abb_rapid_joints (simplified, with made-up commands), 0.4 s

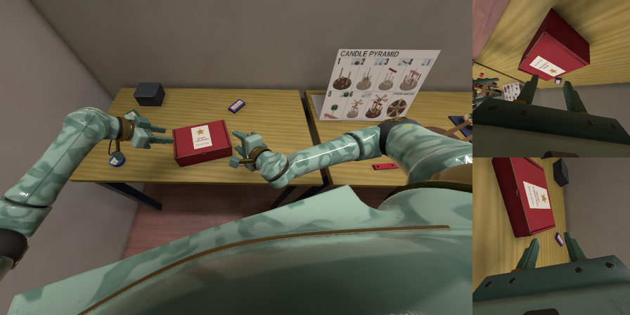R joints 50 47 -96 130 2 -84 -148, 420 -120 958, 86 24 -45, 47 -2 88, 50. L joints 44 37 -46 95 94 -74 -11, 518 119 963, 25 -62 -74, 92 38 -1, 50. Torso joints 398. Base. Camera 110 -19 1417, 47 -15 -87, -30 -95 0
T_ROB_R: MoveAbsJ [50.2,47.3,-95.9,130.3,1.6,-84.4,-147.8], v10, fine, tool0;
T_ROB_R: g_MoveTo 50.0;
T_ROB_L: MoveAbsJ [43.7,36.9,-45.8,95.5,93.7,-74.2,-10.6], v10, fine, tool0;
T_ROB_L: g_MoveTo 49.6;
Set_torso [397.6];
Set_base [0.0,0.0,0.0];

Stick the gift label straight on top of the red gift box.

T_ROB_L: MoveAbsJ [43.7,37.0,-45.7,95.3,94.1,-74.4,-10.8], v10, fine, tool0;
Set_base [0.1,0.1,0.0];
